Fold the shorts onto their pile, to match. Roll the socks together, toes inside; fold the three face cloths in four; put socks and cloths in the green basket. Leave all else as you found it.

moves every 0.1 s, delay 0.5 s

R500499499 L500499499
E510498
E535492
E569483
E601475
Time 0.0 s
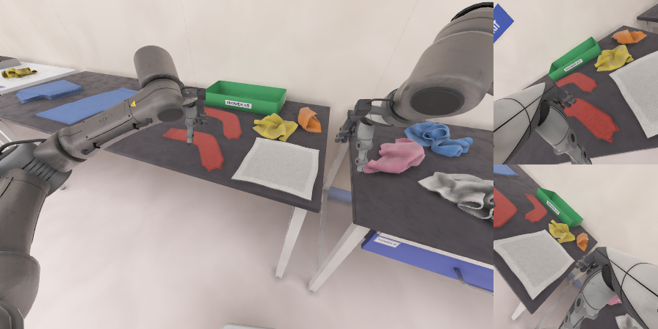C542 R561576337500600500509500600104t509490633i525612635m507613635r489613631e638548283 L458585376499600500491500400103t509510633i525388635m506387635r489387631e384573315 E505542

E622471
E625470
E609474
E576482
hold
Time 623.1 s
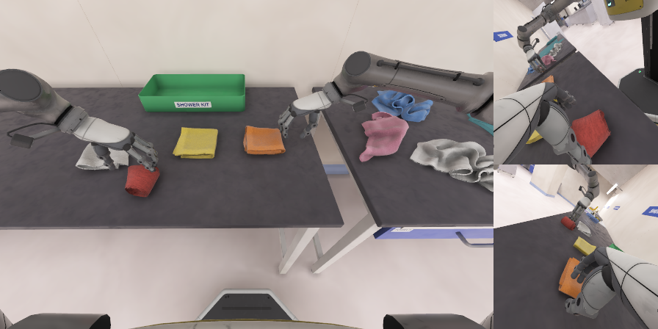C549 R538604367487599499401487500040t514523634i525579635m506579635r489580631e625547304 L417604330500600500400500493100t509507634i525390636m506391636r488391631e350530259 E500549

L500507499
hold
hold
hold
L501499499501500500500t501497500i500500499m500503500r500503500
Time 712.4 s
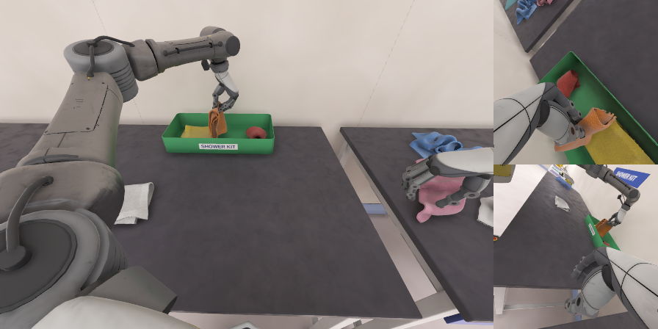C542 R603591315500600501414500550040t514523634i525579635m506579635r489580631e648537220 L470586426450586514414450500003t516466635i525448635m508445637r488448632e423533351 E529541

L485502499t507452476e496499498
L486502499t507452476
L488501499t507452476
L492501499t507452476
Lt507452476
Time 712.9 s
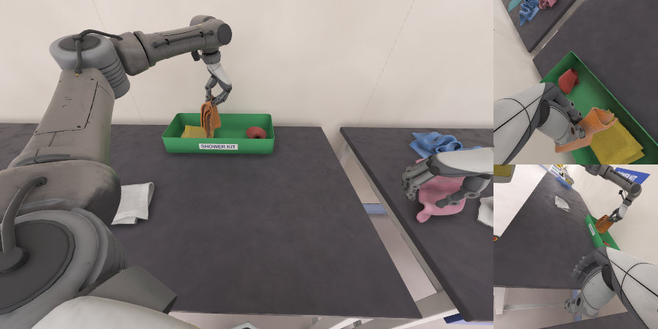C542 R604591315500600501414500550040t514523634i525579635m506579635r489580631e648537220 L463580426451586514413450500003t516466635i525448635m508445637r488448632e420530349 E529541

Lt507452476
Lt507452476
Lt507452476
Lt507452476
Lt507452476
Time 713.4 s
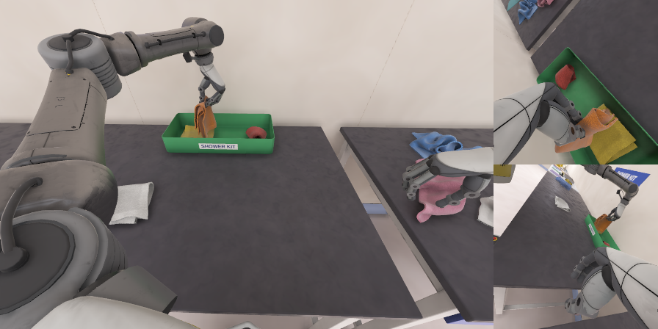C542 R604591315500600501414500550040t514523634i525579635m506579635r489580631e648537220 L457582427451586514413450500003t516466635i525448635m508445637r488448632e416530347 E529541

Lt507452476
Lt507452476
Lt507452476
Lt507452476
Lt507452476
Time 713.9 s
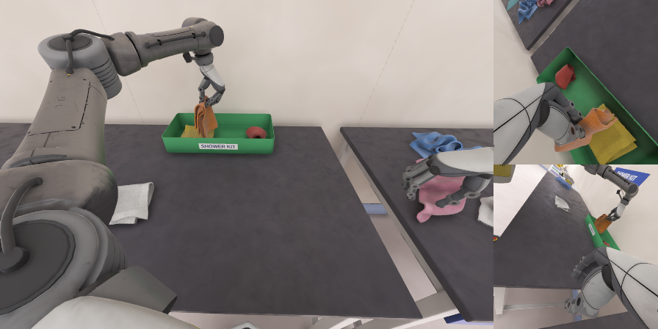C542 R604591315500600501414500550040t514523634i525579635m506579635r489580631e648537220 L457582426451586514413450500003t516466635i525448635m508445637r488448632e416530347 E529541

Lt507452476
Lt507452476
Lt507452476
Lt507452476
Lt507452476
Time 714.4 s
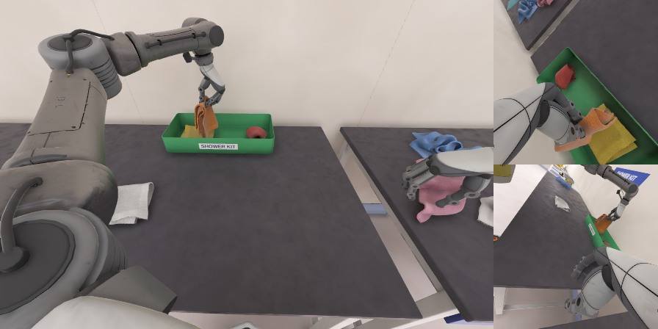C542 R604591315500600501414500550040t514523634i525579635m506579635r489580631e648537220 L457582426451586514413450500003t516466635i525448635m508445637r488448632e416530347 E529541

Lt507452476
Lt507452476
Lt507452476
Lt507452476
Lt507452476
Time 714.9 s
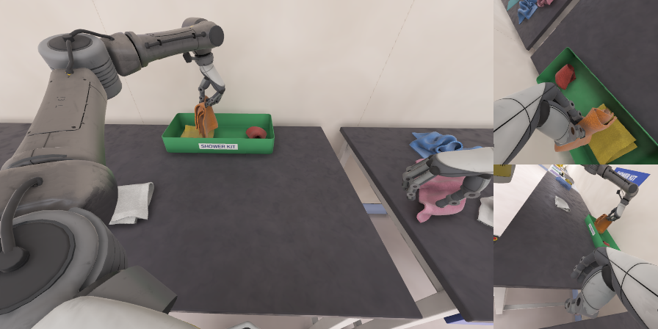C542 R604591315500600501414500550040t514523634i525579635m506579635r489580631e648537220 L457582426451586514413450500003t516466635i525448635m508445637r488448632e416530347 E529541

Lt507452476
Lt507452476
Lt507452476
Lt507452476
Lt507452476
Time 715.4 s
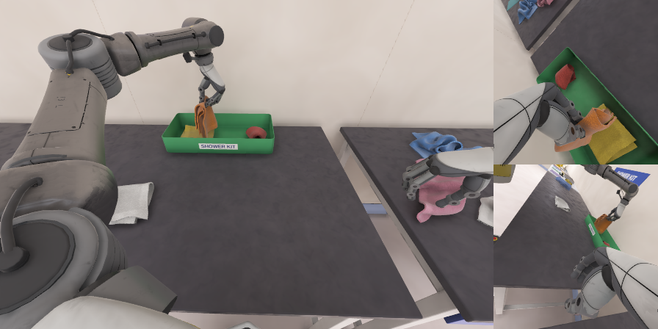C542 R604591315500600501414500550040t514523634i525579635m506579635r489580631e648537220 L457582426451586514413450500003t516466635i525448635m508445637r488448632e416530347 E529541

L497502498t507452476
L495506498t507452476
L499509499t507452476
L506509499t507452476
L512507498t507452476
L516505498t507452476
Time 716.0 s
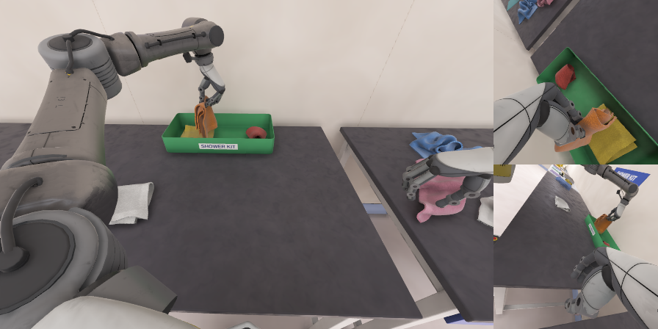C542 R604591315500600501414500550040t514523634i525579635m506579635r489580631e648537220 L457582426451586514413450500003t516466635i525448635m508445637r488448632e416530347 E529541

L517504498t507452476
L516505498t507452476
L515506498t507452476
L515508498t507452476
L513510498t507452476
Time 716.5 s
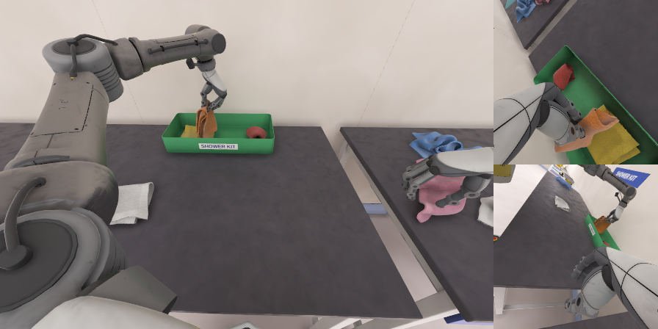C542 R604591315500600501414500550040t514523634i525579635m506579635r489580631e648537220 L459586426451586514413450500003t516466635i525448635m508445637r488448632e416532348 E529541

L512512498t507452476
L510513498t507452476
L508514498t507452476
L508514498t507452476e509504504
L508514499500500499500t507452476
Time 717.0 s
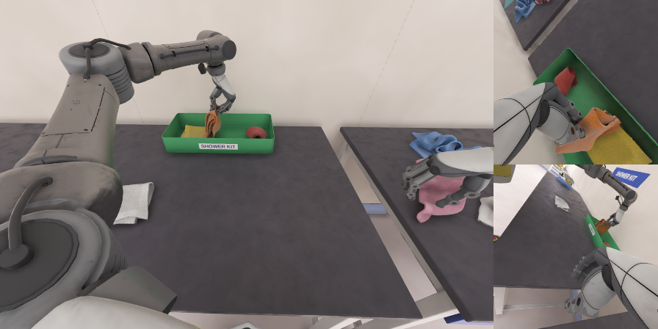C542 R604591315500600501414500550040t514523634i525579635m506579635r489580631e648537220 L468590426450586514413450500003t516466635i525448635m508445637r488448632e421534350 E529541

L508512499t507452476
L506512498500500499500t507452476
L506508498501500499500t507452476
L504506499t507452476
Lt507452476
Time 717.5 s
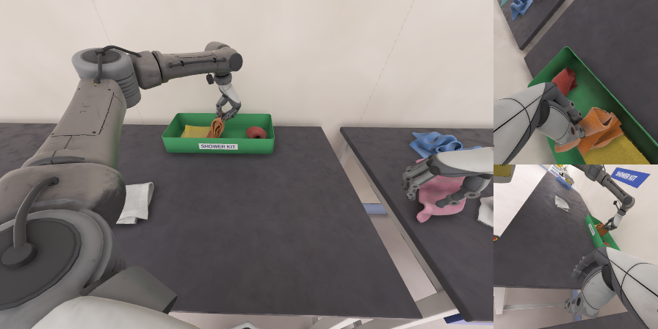C542 R604591315500600501414500550040t514523634i525579635m506579635r489580631e648537220 L473598426450586514413450500003t516466635i525448635m508445637r488448632e424537352 E529541

Lt507452476
Lt507452476
Lt507452476
L500499498t507452476
L502503498500500499500t507452476
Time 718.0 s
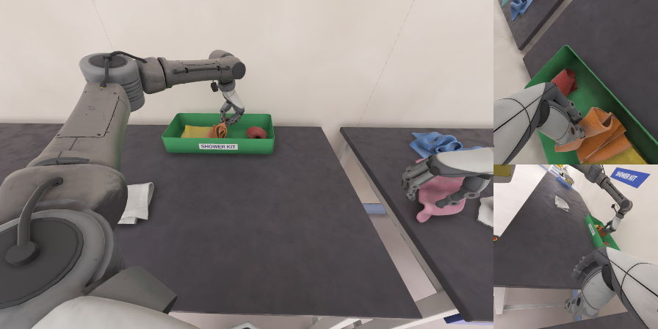C542 R603591315500600501414500550040t514523634i525579635m506579635r489580631e648537220 L476603426452586514413451500003t516466635i525448635m508445637r488448632e425539352 E529541

L504506499499500498500t507452476
L506510499499500498500t507452476
L508513499499500497500t507452476
L509515498499499496500t507452476
L508514498499499495500t507452476
L507514499499499494500t507452476
L507514499498499494500t507452476
L506514499498499493500t507453476i492525487
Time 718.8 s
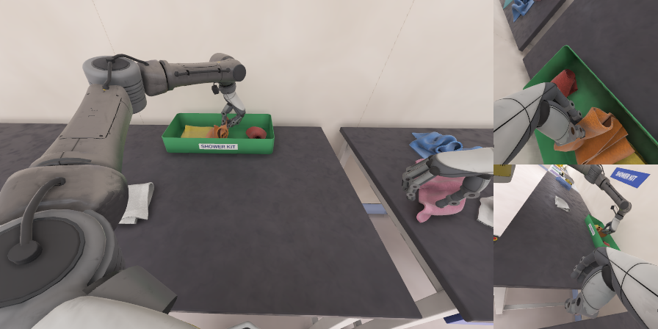C542 R604591315500600501414500550040t514523634i525579635m506579635r489580631e648537220 L477606426454588513412453500003t516466635i525447635m508445637r488448632e426541353 E529541

L506512499498499492500t507453476
L503510499498499493500t507453476
L502507499498500495500t507452476
L501504499499500497500t507452476
Lt507452476
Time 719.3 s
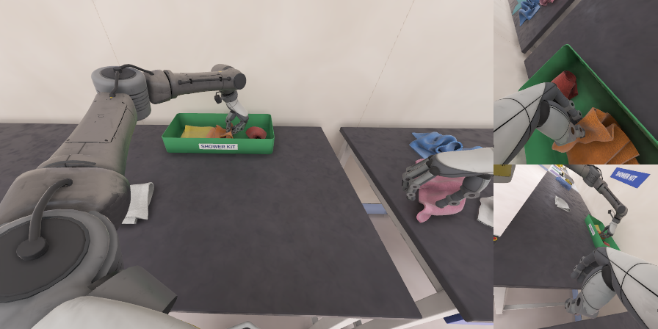C542 R603591315500600501414500550040t514523634i525579635m506579635r489580631e648537220 L482614425461592510408461500003t516466635i525447635m508445637r488448632e426546354 E529541

Lt507452476
Lt507452476
Lt507452476i492524487
Lt505462483i495515492m498509493r500496500
L499499499t501486494i499494500m499492498r500484501
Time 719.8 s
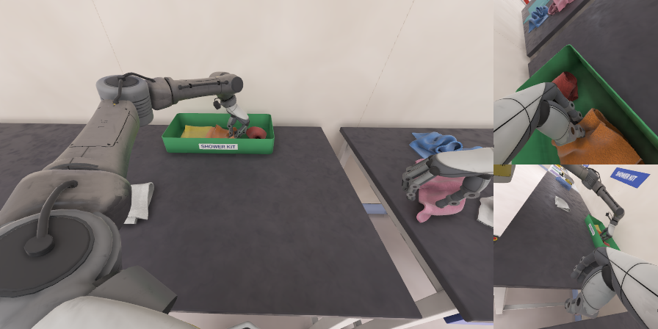C542 R603591315500600501414500550040t514523634i525579635m506579635r489580631e648537220 L484620426471595507404471500003t516466635i526448635m508445637r488448632e426550354 E529541

Lt499507499i500480501m499483499r500477499
Lt498512500i500479500m498485499r501480500
L501499498t497516501i498481498m498484499r500489499
L501498498t498509500i499491498m499492499
L501498499t500502500i499498500m500497500
L501497499i500502501
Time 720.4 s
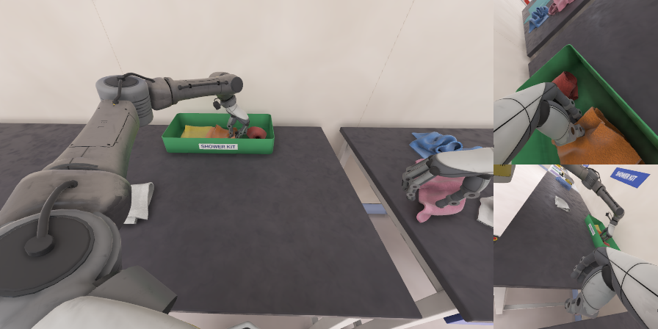C542 R603591315500600501414500550040t514523634i525579635m506579635r489580631e648537220 L484620426471595507404471500007t516463634i526441636m508438636r488439632e426550354 E529541

L502497499
L502497499
L502496499
L503495498
L504494498
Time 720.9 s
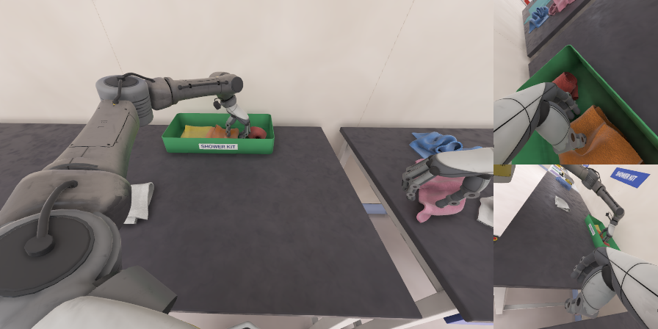C542 R603591315500600501414500550040t514523634i525579635m506579635r489580631e648537220 L485619425471595507404471500038t514476634i524421635m506422635r488423631e426550354 E529541

L504493499e509497503
L504490499e508496502
L504487499e508495502
L502483498
L500479499
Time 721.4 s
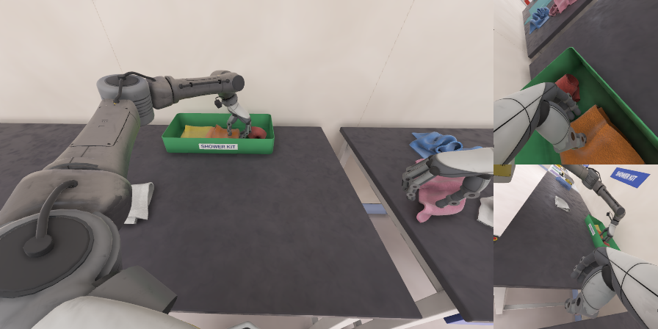C542 R603591315500600501414500550040t514523634i525579635m506579635r489580631e648537220 L486618425471595507404471500036t514476634i524423636m506423635r488423631e426549354 E529541

L498477499
L497477499
L497484499
L498493499
hold
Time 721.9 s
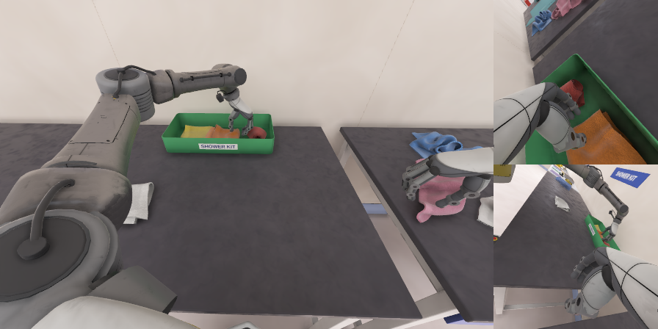C542 R603591315500600501414500550040t514523634i525579635m506579635r489580631e648537220 L488612425471595507404471500036t514476634i524423636m506423635r488423631e428546354 E529541

hold
L496499497499500499500t500498500i501502500m500502500r500502500
L491499495499500498500t501495500i501506500m500505500r500505500
L486500493499500496500t501492500i500509500m500508500r500508500
L483501492498501495500t502490500i500506500m500510500r500505500
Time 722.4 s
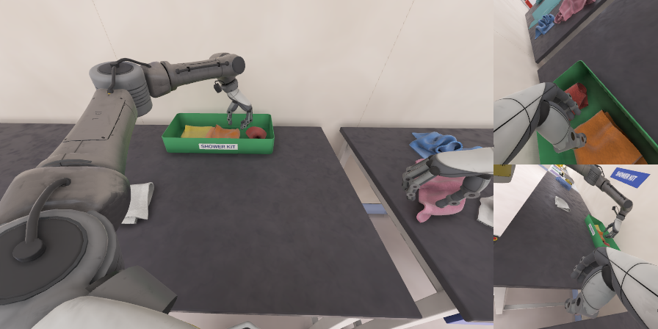C542 R604591315500600501414500550040t514523634i525579635m506579635r489580631e648537220 L487604426471595507404471500036t514476634i524423636m506423635r488423631e427543354 E529541

L482502493498501495500t501496500i500507500m500505500r500505500
L483502493498500495500t501496500m500505500r500505500
L484503493498500496500t500497499i500504499m500502499
L485504493498501496500t501487496i499507497m500505498e490502496
L484506494498501495500t500499500i499500500m500501500e490503496
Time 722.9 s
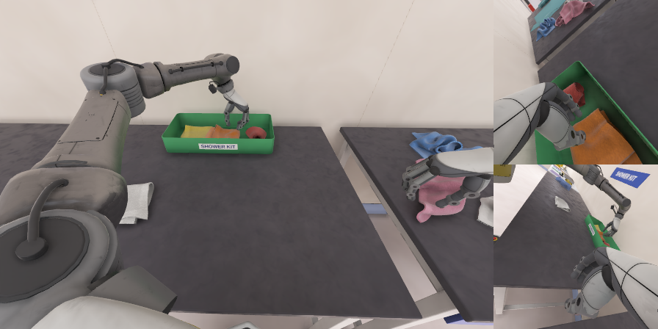C542 R603591315500600501414500550040t514523634i525579635m506579635r489580631e648537220 L483605424475597506403475500024t515470634i525430636m506429636r488429631e423543353 E529541

L484507494498500495500t500496499i499503500m500501500
L486510494498500495500t500492497i499505498m500502499
L489511495498501496500t499503501i501499500m500499500
L491511496499500497500i501496501
L494511497500500498500
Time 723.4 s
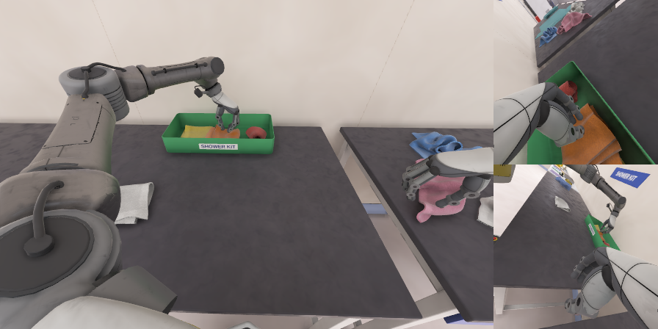C542 R604591315500600501414500550040t514523634i525579635m506579635r489580631e648537220 L475607421483598503402483503005t517459632i525438634m506436634r488435631e414544349 E529541

L497510497
L499507498500500499500
hold
L500500499
hold
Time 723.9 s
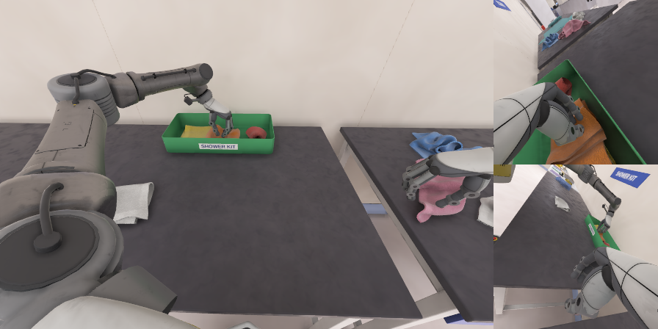C542 R604591315500600501414500550040t514523634i525579635m506579635r489580631e648537220 L469613418490600500401490503009t517462634i525437635m506436635r488435631e408547347 E529541

hold
L500502499
L500504499
L500506499
L500505499
L500505498
